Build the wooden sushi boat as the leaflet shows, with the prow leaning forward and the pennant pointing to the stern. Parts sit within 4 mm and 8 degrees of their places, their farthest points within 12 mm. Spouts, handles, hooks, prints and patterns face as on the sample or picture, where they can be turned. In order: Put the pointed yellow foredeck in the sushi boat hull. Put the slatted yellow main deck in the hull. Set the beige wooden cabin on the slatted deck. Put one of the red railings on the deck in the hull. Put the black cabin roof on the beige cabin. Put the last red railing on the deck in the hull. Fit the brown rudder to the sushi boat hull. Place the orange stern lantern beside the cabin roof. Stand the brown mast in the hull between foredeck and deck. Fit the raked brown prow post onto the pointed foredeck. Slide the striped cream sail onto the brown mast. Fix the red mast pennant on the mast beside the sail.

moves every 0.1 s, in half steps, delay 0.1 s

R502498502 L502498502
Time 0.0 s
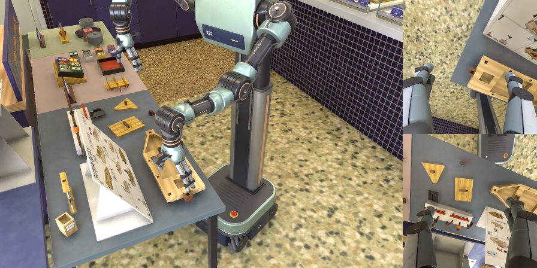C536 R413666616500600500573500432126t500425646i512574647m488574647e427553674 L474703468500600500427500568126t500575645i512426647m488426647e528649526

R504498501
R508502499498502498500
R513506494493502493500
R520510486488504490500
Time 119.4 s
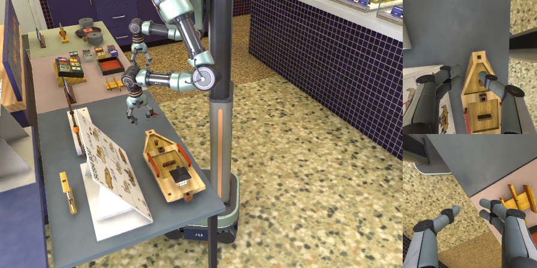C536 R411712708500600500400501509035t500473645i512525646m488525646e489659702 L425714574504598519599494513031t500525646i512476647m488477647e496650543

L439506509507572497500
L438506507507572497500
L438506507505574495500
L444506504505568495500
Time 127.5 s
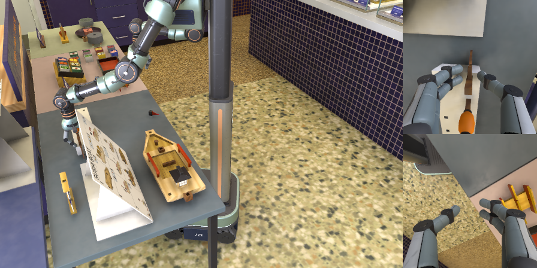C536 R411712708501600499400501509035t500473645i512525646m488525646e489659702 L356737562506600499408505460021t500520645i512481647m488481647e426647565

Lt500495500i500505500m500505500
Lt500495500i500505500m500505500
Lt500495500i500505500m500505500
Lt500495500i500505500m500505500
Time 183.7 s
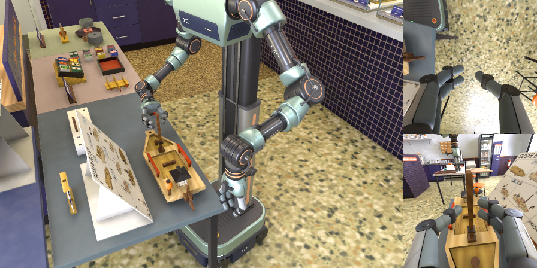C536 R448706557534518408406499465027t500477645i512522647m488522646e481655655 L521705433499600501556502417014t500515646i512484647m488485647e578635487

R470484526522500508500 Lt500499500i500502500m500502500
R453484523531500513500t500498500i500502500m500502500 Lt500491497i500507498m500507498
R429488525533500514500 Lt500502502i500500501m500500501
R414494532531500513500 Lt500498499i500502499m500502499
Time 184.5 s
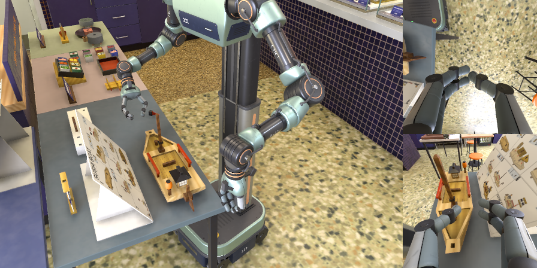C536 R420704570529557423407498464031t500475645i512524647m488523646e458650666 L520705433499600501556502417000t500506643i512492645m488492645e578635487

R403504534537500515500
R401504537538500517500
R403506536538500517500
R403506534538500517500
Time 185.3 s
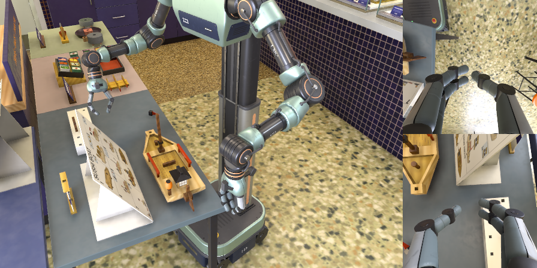C536 R378709585511593464408496462031t500475645i512524647m488523646e434649651 L520705433499600501556502417004t500511645i512490646m488490646e578635487

R403506534535500516500
R403508534532498516500
R405512534529498515500
R411516533529500515500
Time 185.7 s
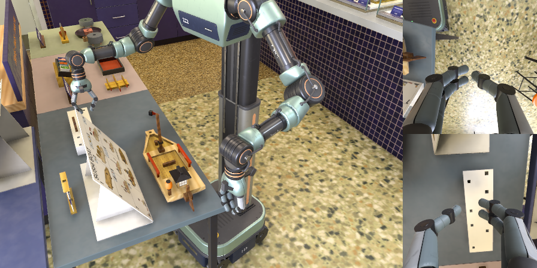C536 R357710593501599487408496460031t500475645i512524647m488523646e424646638 L520705433499600501556502417004t500511645i512490646m488490646e578634487

R424518526532500516500
R442520519532498516500
R469516510527498513500
R489512504521500512500 Lm500499500
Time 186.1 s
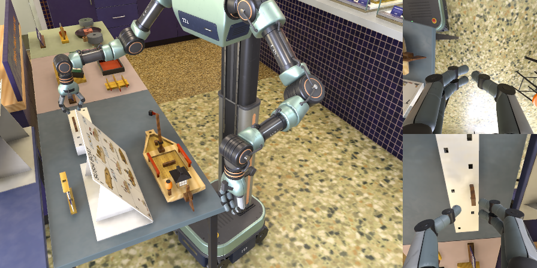C536 R342714598491599509409496459031t500475645i512524647m488523646e418643626 L520705433499600501556502417004t500511645i512490646m488490646e579634487

R498506500
hold
hold
R502500502
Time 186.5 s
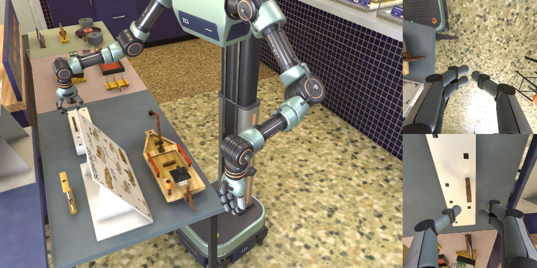C536 R341716598487598516409495459031t500475645i512524647m488523646e419643624 L521705433498600501556502417005t500512645i512490646m488490646e579634487

hold
hold
hold
R504498501
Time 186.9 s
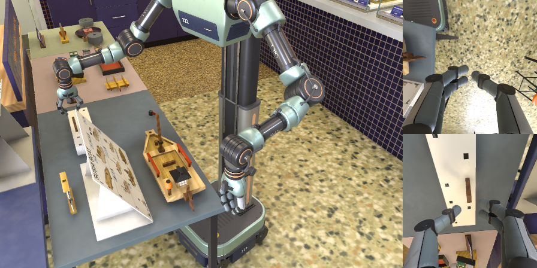C536 R341716598487598516409495459031t500475645i512524647m488523646e419643624 L520705433499600501556502417005t500512645i512490646m488489646e579634487

hold
hold
hold
R500504500
R500514500502498500500
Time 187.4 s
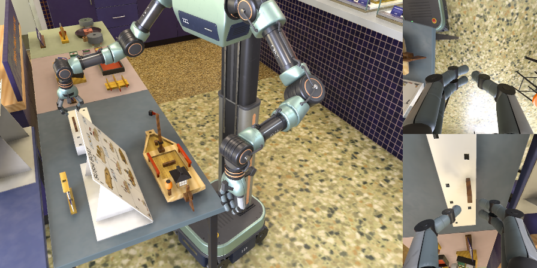C536 R341716598487598516409495459031t500475645i512524647m488523646e419644624 L520705433499600501556502417005t500512645i512490646m488489646e579634487

R500526498502498498500
R500536500
R500540500
R500536502t500503500i500496500m500497500
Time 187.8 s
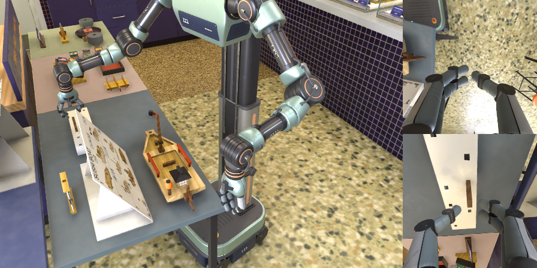C536 R341722598488598516409496458031t500475645i512524647m488523646e417642619 L520705433499600501556502417005t500512645i512490646m488489646e579634487

R500526502t500505499i500496499m500497499
R502516502t500502500i500497500m500497500
R502508502t500505499i500495499m500496499
Rt500511496i500490497m500491497
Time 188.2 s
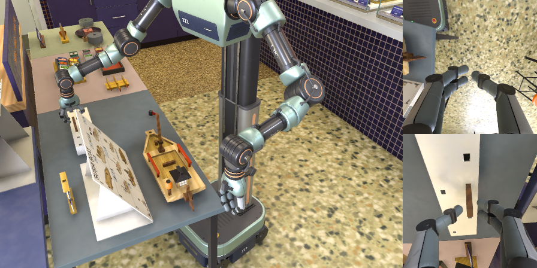C536 R341728598488598516409496458025t500478645i512520646m488521646e416640617 L520705433499600501556502417005t500512645i512490646m488489646e579634487

Rt500501500i500499500m500499500
Rt500505499i500496499m500496500
Rt500499503i500499502m500500502
Rm500498501
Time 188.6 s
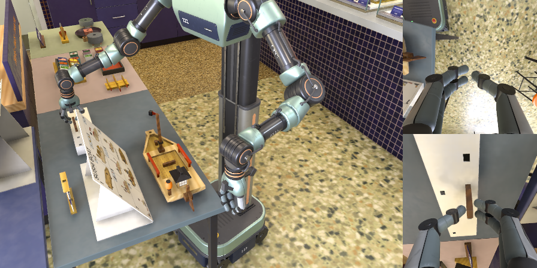C536 R341728598488598516409496458015t500484644i512515645m488516645e416640617 L520705433499600501556502417005t500512645i512490646m488489646e579634487

Rt500501502i500498501m500497501
Rt500504500i500496500m500496500
Rt500505500i500495500m500496500
Rt500505500i500495500m500495500
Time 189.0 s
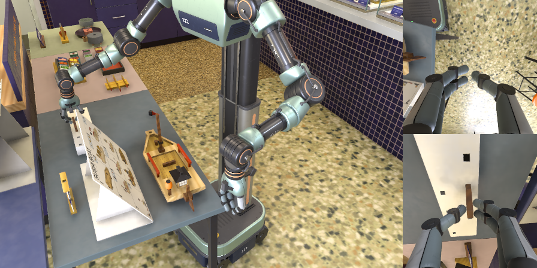C536 R341728598488598516409496458010t500486645i512513647m488513646e416640617 L520705433499600501556502417005t500512645i512490646m488489646e579634487

Rt500499500i500501500
Rt500509496i500493497m500495498
Rt500518491i500486494m500488495
Rt500525486i500481491m500484491
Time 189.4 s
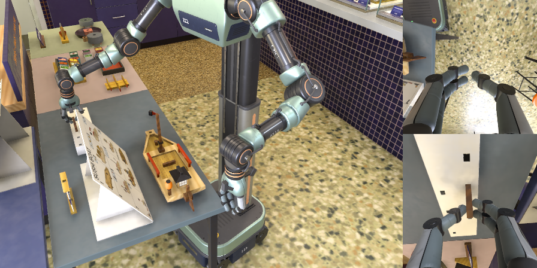C536 R341728598488598516409496458006t500488645i512511647m488511646e416640617 L520705433499600501556502417005t500512645i512490646m488489646e579634487

Rt500523487m500483492
Rt500523488i500481491
hold
hold
R502488502
